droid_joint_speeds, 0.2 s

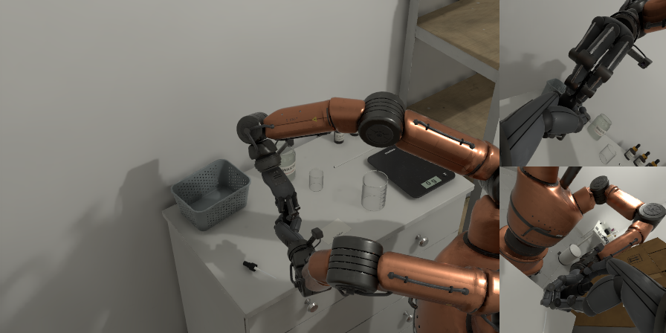R joints -14 61 -32 53 -145 -100 44, 525 -106 1062, -6 4 -100, -63 77 7, 27, tips 12 20 104, 20 59 105, 5 60 105, -8 34 54. L joints 1 69 12 99 -62 -56 86, 513 -153 1018, -17 -99 -1, -99 17 0, 0, tips 21 -54 89, 17 -34 56, 2 -30 52, -8 -29 47. Torso joints 182. Camera 318 1041 2218, 19 -73 -66, -98 -21 -5

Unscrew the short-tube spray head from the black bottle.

[-0.26, -0.59, -0.30, 1.25, 0.67, 1.26, 0.98, 0.66, 0.005, 0.000, 0.002, 0.000, 0.000, 0.000, 0.000, 0.000, 0.000, 0.000, 0.000, 0.000, 0.01, 0.00, 0.00, -0.01, -0.01, 0.00, 0.01, 1.00, 0.000, 0.000, 0.000, 0.000, 0.000, 0.000, 0.000, 0.000, 0.000, 0.000, 0.000, 0.000, 0.000]
